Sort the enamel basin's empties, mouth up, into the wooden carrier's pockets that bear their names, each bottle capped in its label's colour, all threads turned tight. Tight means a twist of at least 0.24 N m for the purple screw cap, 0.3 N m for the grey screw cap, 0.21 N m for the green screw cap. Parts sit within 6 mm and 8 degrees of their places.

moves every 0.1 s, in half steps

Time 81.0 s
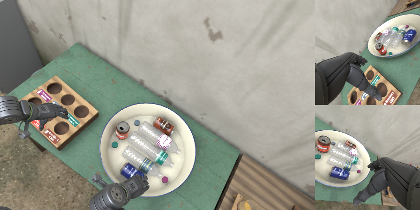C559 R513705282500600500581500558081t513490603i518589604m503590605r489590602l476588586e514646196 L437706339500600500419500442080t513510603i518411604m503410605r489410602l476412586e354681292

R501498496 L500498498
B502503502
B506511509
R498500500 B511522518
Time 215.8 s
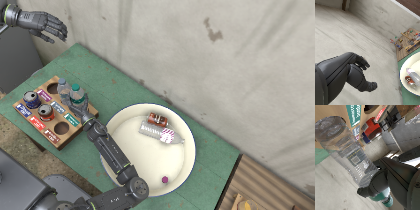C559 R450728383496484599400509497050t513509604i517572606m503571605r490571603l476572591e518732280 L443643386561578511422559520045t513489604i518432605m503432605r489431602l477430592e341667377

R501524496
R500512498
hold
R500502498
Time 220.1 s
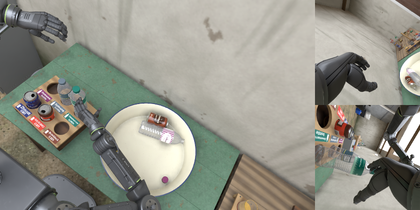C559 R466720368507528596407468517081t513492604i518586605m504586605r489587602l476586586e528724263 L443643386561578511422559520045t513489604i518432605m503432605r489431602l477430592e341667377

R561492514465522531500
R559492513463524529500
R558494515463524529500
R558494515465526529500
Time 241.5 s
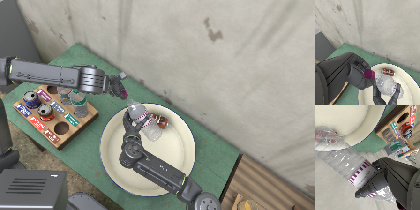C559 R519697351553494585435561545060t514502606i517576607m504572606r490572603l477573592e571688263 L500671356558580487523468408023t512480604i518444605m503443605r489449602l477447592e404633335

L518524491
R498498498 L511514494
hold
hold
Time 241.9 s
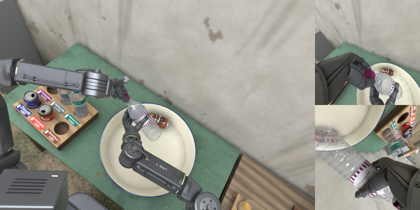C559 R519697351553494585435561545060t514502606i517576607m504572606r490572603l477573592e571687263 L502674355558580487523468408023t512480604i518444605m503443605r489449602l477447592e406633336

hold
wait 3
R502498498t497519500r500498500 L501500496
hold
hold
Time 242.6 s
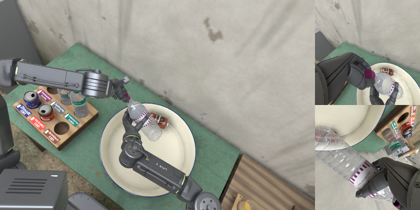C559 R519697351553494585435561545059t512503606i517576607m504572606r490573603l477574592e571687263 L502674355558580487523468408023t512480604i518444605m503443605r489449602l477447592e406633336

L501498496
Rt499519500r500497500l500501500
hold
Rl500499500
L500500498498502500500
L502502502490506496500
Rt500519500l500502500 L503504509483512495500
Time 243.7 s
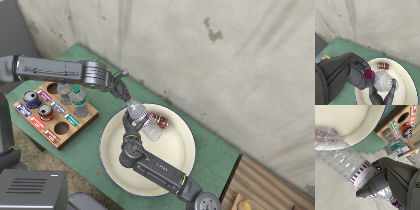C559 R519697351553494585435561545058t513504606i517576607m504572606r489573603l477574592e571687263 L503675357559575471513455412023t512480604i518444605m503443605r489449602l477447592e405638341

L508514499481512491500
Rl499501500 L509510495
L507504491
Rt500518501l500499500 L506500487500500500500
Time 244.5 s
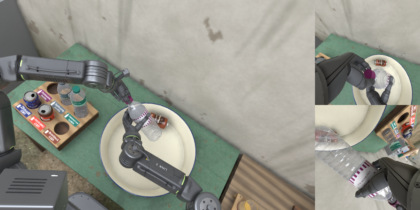C559 R519697351553494585435561545059t513502606i517576607m504572606r489573603l477574592e571687263 L505677355560573468511452413023t512480604i518444605m503443605r489449602l477447592e406639341

Rl500499500 L506502491526484512500
L505506495
L505508497
Rl500501500 L504510499506504499500
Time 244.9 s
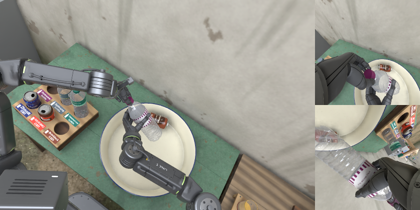C559 R519697351553494585435561545059t513502606i517576607m504572606r489573603l477573591e571687263 L506678354558579480519463409023t512480604i518444605m503443605r489449602l477447592e409634338

L504506499524532492500
L502504498545564483500
Rl500499501 L501500496564592478500e425550525
L499500496573606473500t501478493i499512496m501508497
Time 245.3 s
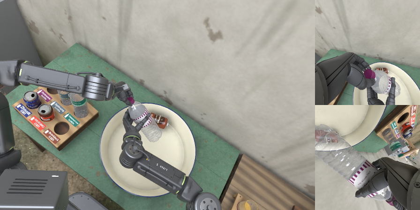C559 R520697351553494585435561545059t513503606i518576607m504572606r490573603l477575592e571687263 L507678355558579480495479402023t513480604i518444605m503444605r489449602l477447592e404638340

L497500495577612472500t501475491i499514495
Rl500501500 L497502493578612470500t501473490i499516495m501509497e425584529
L499502494578608470500
L499502494573604471500
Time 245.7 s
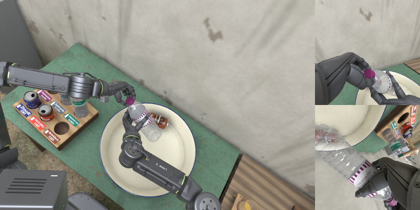C559 R519697351553494585435561545059t514503606i518576607m504572606r490573603l476575592e571687263 L506678354557579477441520422023t513479604i517444605m503443605r489449602l477447592e392649344

L499500496571600471500e475612541
L500500498567596470500e494642552
L500500502567596470500
Rl500499500 L497500504570600468500
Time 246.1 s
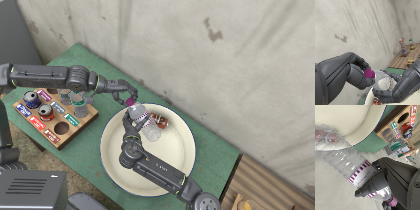C559 R519697351553494585435561545059t515503606i518577607m504572606r490573603l477575592e571688263 L507679353555580477417549472023t513479604i517444605m503443605r489449602l477447592e390667351

L496500501574608467500
Rt497519500l500501500 L496500497576612465500
L498500498576616465500
L498500498576616465500
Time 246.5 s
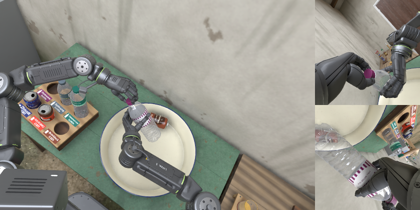C559 R519697351553494585435561545058t515503606i518577607m504572606r490573603l476575592e571687263 L506679354554581478429559539023t513478604i517444605m503443605r489449602l477447592e400682356

L498500498567604470500e609510517
Rt497518500l500499500 L499500496546574479500
Rl501500500
hold
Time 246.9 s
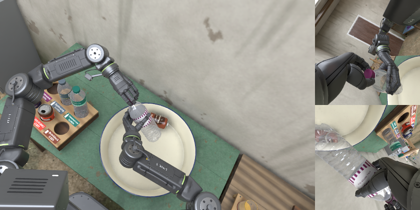C559 R519697351553494585435561545058t514503606i518576607m504572606r489572603l477575592e571688263 L506679354555580476463549579023t513478604i517444605m503443605r489449602l477447592e413683358

Lt500476492i499516495
Lt500479493i499514495
Lt499483495i500512496m501508497
Lt500489497i500507498m501505498
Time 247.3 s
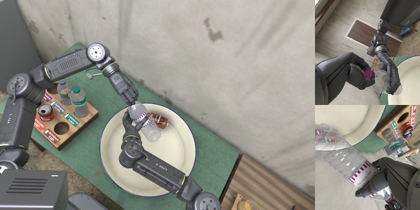C559 R519697351553494585435561545058t514503606i518576607m504572606r489573603l477575592e571688263 L506679354555580476465548581023t512479604i517444605m503443605r489449602l477447592e414683359

Lt500498500i500501500m500501500
Lt501500500i499499500m500499500r500499500l500499500
Lt501500500i500498500m500498500r500498500l500498500
Lt500501500i500498500m500498500r500497500l500497500
Lt500502500i500498500m500497500r500497500l500497500
Lt500507500i500493500m500493500r500490500l500490500
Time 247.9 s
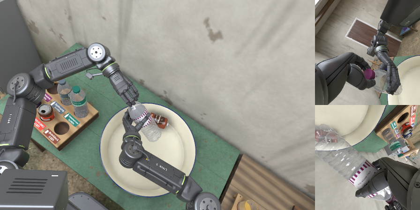C559 R519697351553494585435561545058t514503606i517576607m504572606r489573603l477575592e571688263 L506679354555580476465548581029t512482604i517440605m504440605r489446602l477444592e414683359

Lt500507500i500493500r500489500l500488500
Lt500505500r500489500l500490499
hold
hold
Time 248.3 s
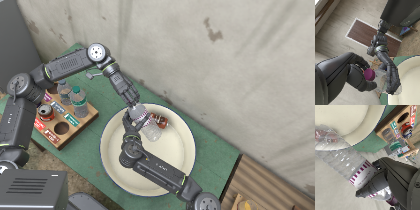C559 R519697351553494585435561545058t513503606i517576607m504572606r489573603l477576591e571688263 L506679354555580476465548581042t512488604i517433606m504434605r489433602l477432591e414683359

hold
L501498496493488503500
L501498496474456512500
L501498496452424519500e419496489
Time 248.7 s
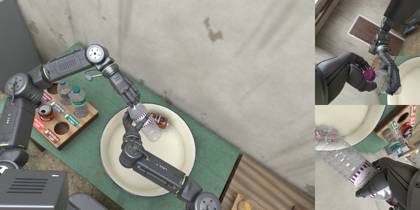C559 R519697351553494585435561545058t513503606i517576607m504572606r489573603l477576591e571688263 L506679354554581477455551574042t512489604i517433605m504434605r489433602l477431591e412683358

L501498496437400525500
L499498496431390528500
L499498496427386527500
Ri501491500r500497499l499499500 L501498496427386527500e421414463
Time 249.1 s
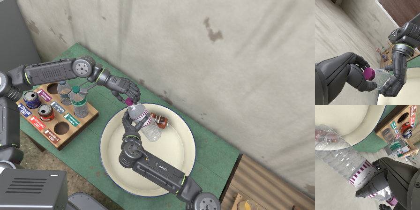C559 R519697351553494585435561545058t513503606i518576607m504572606r489573603l477576592e571687263 L506680354553582480419557517042t512489604i517433605m504434605r489433602l477431591e397679355

L501496496430390523500
L501494494434396522500
Ri500494501r500495500l500498500 L499494494436396522500e492386460
L501494496433392524500
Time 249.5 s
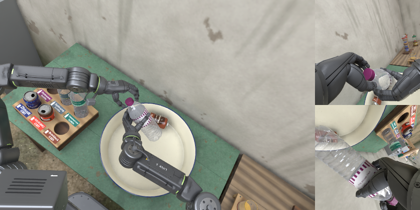C559 R519697351553494585435561545058t513503606i518576607m504572606r489573603l477573592e571687263 L506680353553582479420539454042t512489604i517433605m504434605r489433602l477431591e390664350

L500494500431386526500
Ri500492500m500489498l500503500 L502494502431380528500e562406477
L500496502431380530500
Rr500496500l501499500 L500496500433384530500
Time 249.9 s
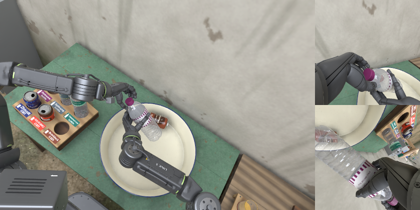C559 R519697351553494585435561545058t513503606i518575607m504572606r489572603l476576591e571687263 L507679354552583480460503408042t512489604i517433605m504434605r489433602l477431591e397650346

Ri500494501 L498498498448410524500e574436479
hold
Rt500519500r500495500l500501500 L499498496
R498498498
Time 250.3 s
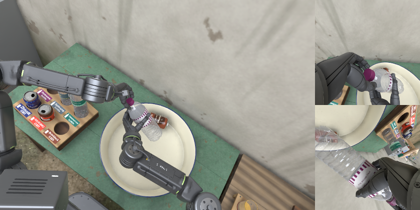C559 R519697351553494585435561545058t513503606i518576607m504572606r489572603l477574592e571687263 L507679354552584481491483402042t512489604i517433605m504434605r489433602l477431591e405642343

Rr500496500l500499500
hold
Lt500497500i500502500m500502500r500502500l500502500
Ri500491501l500502500 Lt501492499i500504499
L499500496t500498500i500502500l500503500
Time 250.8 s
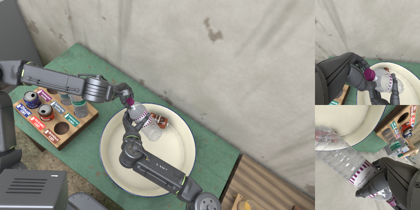C559 R519697351553494585435561545058t514503606i518576607m504572606r489572603l477574592e571687263 L507679354551584481491483402038t512486604i517435605m504435605r489434602l477433591e406642343

Ri500492500m500490498r501496500l500499500 Lt500496500i500505500m500505500r500506500l500506500
Lt500497501m500505500l500506500
L498500498i500505500m500505500r500506500l500506500
Lt500496500i500505500m500505500r500506500l500506500
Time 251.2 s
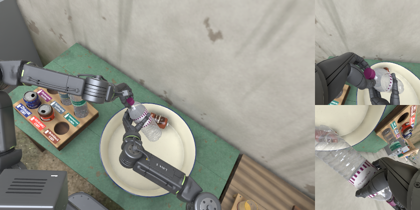C559 R519697351553494585435561545057t514503606i518575607m504572606r489572603l477573592e571687263 L506679354551584481491483402029t513482605i517440605m504440605r489440602l477439591e406642343

Lt500495500i500505500m500505500r500506500l500505500
Lt500500499i501500500m500506500r500506500l500505500
Lt500498500i500502500m500501500r500505500l500504500
Lt501486496i500508498m500503498
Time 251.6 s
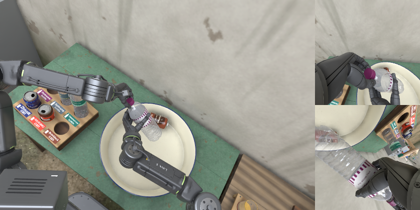C559 R519697351553494585435561545057t514504606i518575607m504572606r489572603l477573592e571687263 L506680354551584481491483402026t513482605i518442606m504444606r489447603l477446591e406642343

Lt502473492i499514496m500505497
L500498498502502498500t503466486i499518494m500509496
L498498498517526493500t503468487
L498498498535556485500i500520493m501510496r500501500l500501500
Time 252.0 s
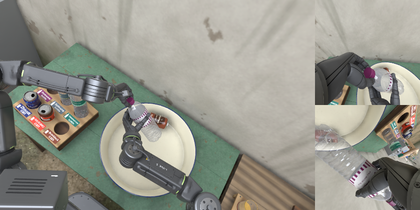C559 R519697351553494585435561545057t514504606i517575607m504572606r489572603l477573592e571687263 L507679354551584481489485402022t513478604i517442606m503444605r489449602l477447591e405642343

L498500498552580480500
L496500499561594475500e428570519
L496500499565600474500
L496500497565602472500
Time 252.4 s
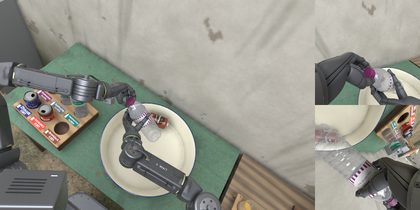C559 R519697351553494585435561545057t514504606i517575607m504572606r489572603l477573592e571687263 L506680354552583481448514416022t513478604i520442606m504444605r489450602l477448591e395651346

L499500496565602474500
L500498498563598471500
L500496500557586475500e490588527
L500496502546572475500
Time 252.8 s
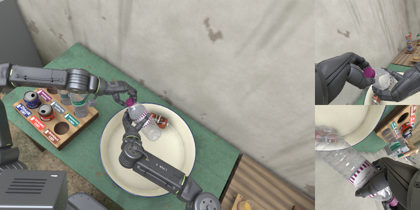C559 R519697351553494585435561545057t514504606i517575607m504572606r489572603l477573592e571687263 L506680353553583480418543461022t513478604i520442606m504444605r489450602l477448591e390663349

L500496502540562480500
Rt497519500i501494501l500501500 L498498500535556483500
L498498498533552485500t503471488m500510497
L498498498531550485500
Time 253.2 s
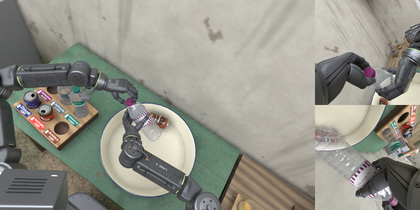C559 R519697351553494585435561545058t513504606i518576607m503572606r489572603l477574592e571687263 L506680354555581480417555497022t516478604i519442606m504445605r489450602l477448591e392674353

L500498498530548487500t501469487
Ri500492501l500499500 L500498498530548487500t499469487i498520493
L501498496528546486500t497469487m501507497
L501498496528544486500
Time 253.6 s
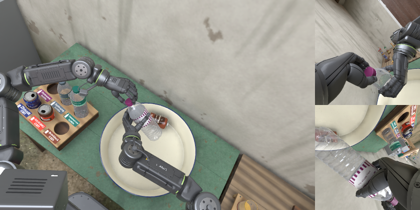C559 R519697351553494584435561545058t513504606i518576607m503572606r489572603l477574592e571688263 L506680354555581479423559525021t520478604i518442606m503447605r489450602l477448591e397681355

L501498496528542488500t493469487i499521493e543518513
L501498496528542490500
L501498496526540490500
L501498496526540490500t490470487i500522492
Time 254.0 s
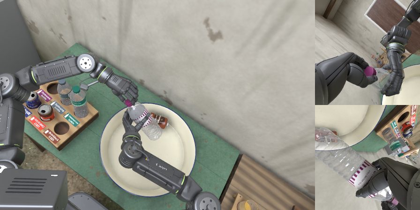C559 R519697351553494584435561546058t513504606i518576607m503572606r489572603l477574592e571687263 L506680354555580478435558549020t522477604i517441606m503447604r489450602l477448591e402683357

L500498498524538490500
L500498498524538492500t487470487m501506498
Rt499519500i500491500l500502500 L501498496524536492500e540496504
Rl500501500 L499498496522534491500t488471487m501504499
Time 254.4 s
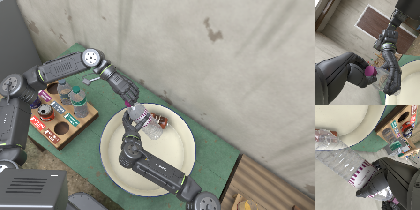C559 R519697351554494584435560546057t513504606i518576607m503572606r489572603l477574592e571687263 L507680354555580477449554566020t519477604i517441606m504448604r489450602l477448591e408684358

Ri500492501l500499501 L499498496522532491500
L498496498519532493500
Rr500496500l500499500 L498498498515524494500t508476489i499521493m499506498r500503500l500503500
Rt504518501r500496500l501500500 Lt509490497m499507498r500504500l500504500
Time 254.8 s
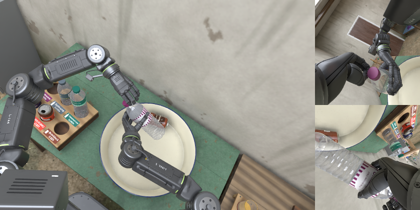C559 R519697351553494585435562545058t507503606i519575607m504572606r490574603l476579591e571688264 L507679354555580476463549579000t508453595i518451603m504449605r489451603l476449591e414683359

L498500500t507494498i499513495
R503496496502498502500t507519501i498493500r499496500l500498501 Lt505495498i498514495m500510496r500503500l500503500
Rt508519501r499497500l499499501 Lt504495498i498515495m501510496r500503500l500503500
Lt504494497i499515494m501510496
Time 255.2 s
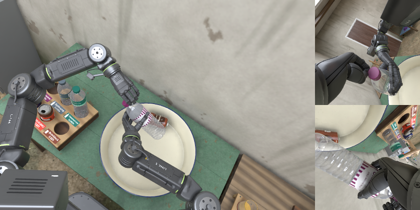C559 R519697351553495585435562544058t508503606i519575607m504573606r489574603l476580590e571687264 L507679354555580476466548581000t511451595i517452604m503451605r489455603l476453591e414683359

Rt509519501i498494500l500498501 Li500515494l501502500
Lt504501501i499509496m500505497r500497500l500497501
Lt501519507i499495500m500492500r500488501l499487502
Rt509519501m500488498 Lt501536509i501482501m500483501r500479500l499479501
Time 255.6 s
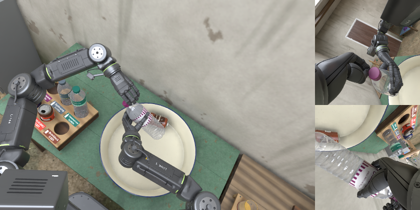C559 R519698351553495585436562544058t510504606i518576607m504573606r489575603l476580590e571687264 L507679354555580476466548581000t511455597i518449605m503447605r489449603l476446593e415683359

Lt501540509i500481501m500486500
Lt503538505i500486500m500488500r501490499l501491499
Lt502520500r500494499l501494499
Ri500491501r500497500l501498501 Lt501504500l501496499
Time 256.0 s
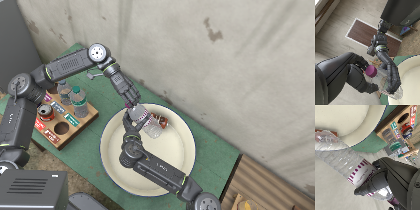C559 R519697351553494585435561545058t518505607i517577606m503573606r488573603l476578591e571687263 L507679354555580476465548581050t513495604i518432605m503433605r489433602l476431592e414683359

Lt500496500r500497500
Lt499494500
Rt498518500i500490501r501497500l500497501
hold
Rt496518500
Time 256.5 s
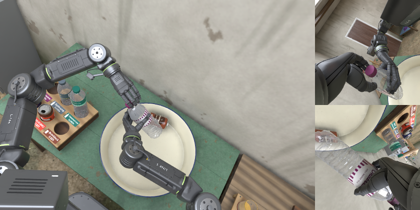C559 R519697351552494585434561545058t518505607i517577607m503573606r489572603l477575592e571688263 L507679354555580476465548581045t512490604i518432605m503432605r490431602l477430592e414683359

Ri500489501m501488498l500502499
Rt495518500r501496499l501502499
Lt500498500i500501500m500501500r500501500l500501500
Rt496518500i500491501m500489498l500497501 L499500496498490502500t500494500i500503500m500502500
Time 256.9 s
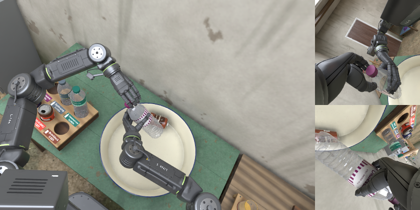C559 R519697351552494585434561545058t515504607i517576607m504572606r489572603l477576591e571688263 L507679354555580476465548581044t512489604i518432605m503432605r490432602l477430592e414683359

L497500493493476503500t500499500i500501500m500501500
L495500491491462505500r500501500l500501500
Ri500490501m501488498l500501500 L496500489489454506500
L496500489487452506500e439488490
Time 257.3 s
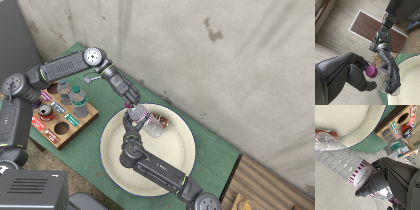C559 R519697351552494585434561545058t514504606i517576607m503572606r489572603l477575592e571688263 L506680353556581482452550573041t512488604i518433605m503434605r490433602l477431592e408684358

L496500489487450506500e441484489
L498500489483452505500
L498500489479456505500
L500500490475460504500
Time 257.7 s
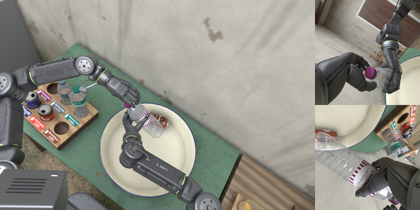C559 R519697351552494585434561545058t514504606i517576607m504572606r489572603l477576591e571687263 L506680353557582490434553554042t512488604i518433605m503434605r490433602l477431592e399681356

L501498492473460504500
L501498492473460504500
L501500492473462506500
L499498492479470503500
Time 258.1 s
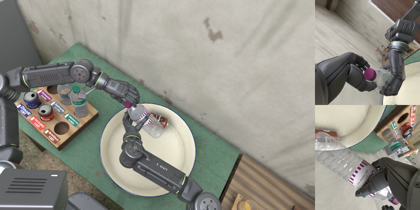C559 R519697351552494585434561545058t514504606i517576607m504572606r489572603l477576591e571687263 L506680352557582490424557531042t512488604i518433605m503434605r490433602l477431592e394679355

Rt497519500i500491500m500489498l501500500
hold
L501500496
hold
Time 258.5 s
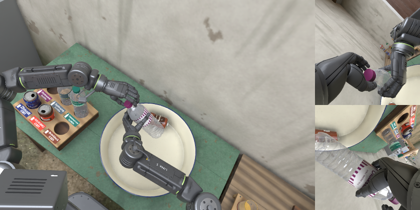C559 R519697351552494585434561545057t513504606i517575607m503572606r489572603l477577591e571687263 L506680351557581490421558521042t512488604i518433605m503434605r490433602l477431592e393678354

Ri500494501
Lt500499500i500502500m500502500r500502500l500501500
L496500497499500496500t501494500i500503500l500502500
L494500497500500490500t500499500i500501500r500501500l500501500
L492502499498500489500t500496500i500505500m500505500r500505500l500505500
